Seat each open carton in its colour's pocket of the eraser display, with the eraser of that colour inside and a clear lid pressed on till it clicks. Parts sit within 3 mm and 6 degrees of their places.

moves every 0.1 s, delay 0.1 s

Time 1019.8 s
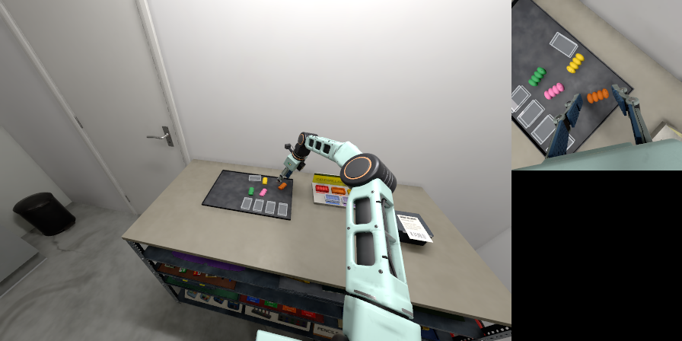C537 R540650428475594524570500572068e567565326

R499505501
hold
hold
hold
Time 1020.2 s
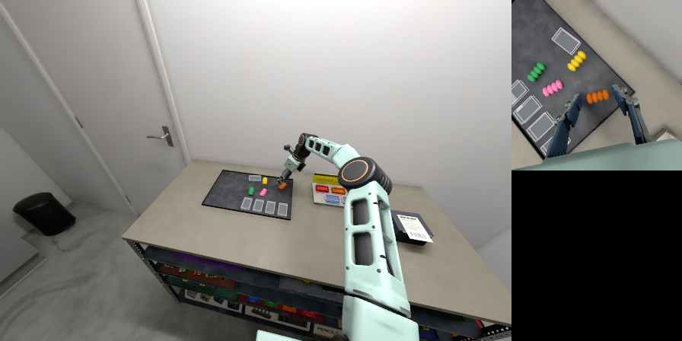C537 R539652429474594523566500575068e567568327

R500508499
R499515498
R499518499
R499514500
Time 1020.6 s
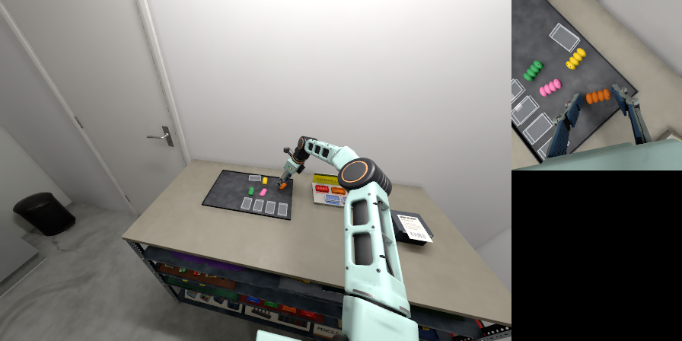C537 R539657428474594522566500575068e568570328

R499509500
R500505500500500499485
hold
hold
